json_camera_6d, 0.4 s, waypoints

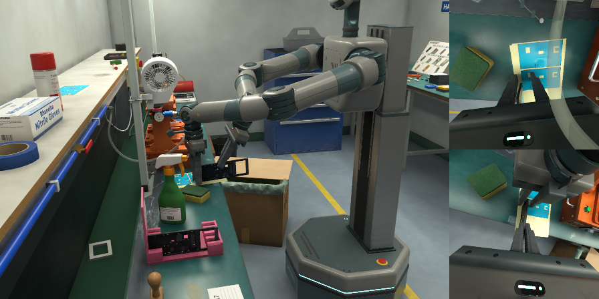R -14 53 1538, -41 83 37, -25 -50 83, 5. L -105 114 1547, 5 95 32, -32 -28 91, 35. Base. Camera 632, -3 -94 -33
{"right": {"position": [-0.014, 0.053, 1.538], "rotation": [-0.876, -0.254, -0.410, -0.247, -0.496, 0.833], "gripper": 0.005}, "left": {"position": [-0.105, 0.114, 1.547], "rotation": [-0.947, 0.148, -0.284, -0.316, -0.285, 0.905], "gripper": 0.035}, "base": [0.000, 0.000, 0.000]}

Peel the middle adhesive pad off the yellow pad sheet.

{"right": {"position": [-0.016, 0.047, 1.538], "rotation": [-0.877, -0.254, -0.407, -0.240, -0.503, 0.830], "gripper": 0.000}, "left": {"position": [-0.104, 0.125, 1.551], "rotation": [-0.944, 0.168, -0.285, -0.322, -0.271, 0.907], "gripper": 0.035}, "base": [0.000, 0.000, 0.000]}
